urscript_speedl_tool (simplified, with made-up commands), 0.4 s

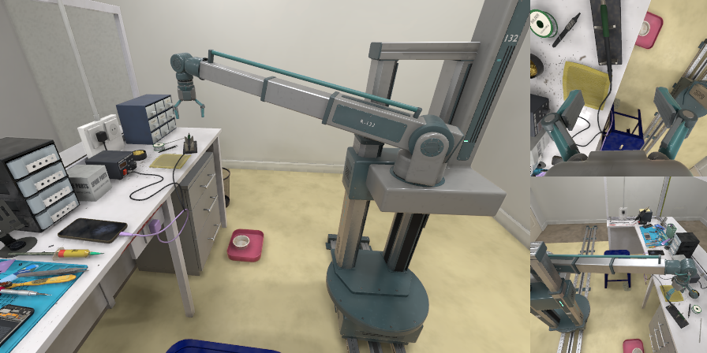R -336 302 1126, -2 100 8, 97 0 25, 96. Base. Camera 476, 0 47 88, 100 0 0

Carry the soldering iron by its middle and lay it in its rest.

halt
